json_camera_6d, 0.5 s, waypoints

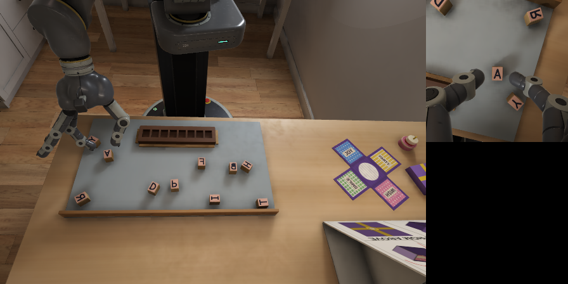R -279 -4 600, 1 83 56, -96 16 -22, 34, tips 0 -30 176, 30 122 159, 0 27 178, -30 122 159. Camera 1406, 7 -55 -84
{"arm": {"position": [-0.279, -0.004, 0.600], "rotation": [0.271, 0.539, -0.797, -0.962, 0.161, -0.219], "gripper": 0.034, "thumb": [0.000, -0.030, 0.176], "index": [0.030, 0.122, 0.159], "middle": [0.000, 0.027, 0.178], "ring": [-0.030, 0.122, 0.159]}}

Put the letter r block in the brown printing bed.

{"arm": {"position": [-0.287, 0.020, 0.585], "rotation": [0.346, 0.518, -0.782, -0.937, 0.228, -0.264], "gripper": 0.035, "thumb": [0.000, -0.030, 0.176], "index": [0.030, 0.126, 0.155], "middle": [0.000, 0.028, 0.179], "ring": [-0.030, 0.126, 0.156]}}
